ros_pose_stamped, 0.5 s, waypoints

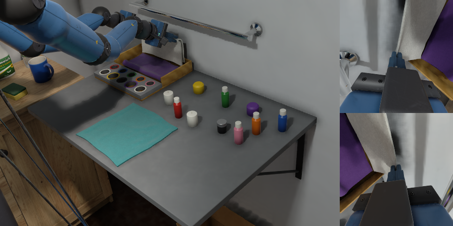R 782 26 147, 83 -7 -55, 54 -5 84, 4. L 799 216 147, 84 -8 -54, -54 5 -84, 4. Base. Camera -323 -1035 846, 57 59 -57, 65 -75 -12
right_pose: {position: {x: 0.7817, y: 0.0261, z: 0.1469}, orientation: {x: 0.649, y: 0.593, z: 0.323, w: 0.350}}
right_gripper: {position: 0.0040}
left_pose: {position: {x: 0.7990, y: 0.2156, z: 0.1465}, orientation: {x: -0.592, y: 0.649, z: -0.354, w: 0.322}}
left_gripper: {position: 0.0036}
base: {forward: 0.0000, left: 0.0000, turn_left: 0.000}

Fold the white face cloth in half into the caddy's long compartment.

right_pose: {position: {x: 0.7624, y: 0.0278, z: 0.1351}, orientation: {x: 0.668, y: 0.609, z: 0.288, w: 0.317}}
right_gripper: {position: 0.0000}
left_pose: {position: {x: 0.7789, y: 0.2175, z: 0.1355}, orientation: {x: -0.609, y: 0.666, z: -0.317, w: 0.290}}
left_gripper: {position: 0.0000}
base: {forward: 0.0001, left: 0.0002, turn_left: 0.000}
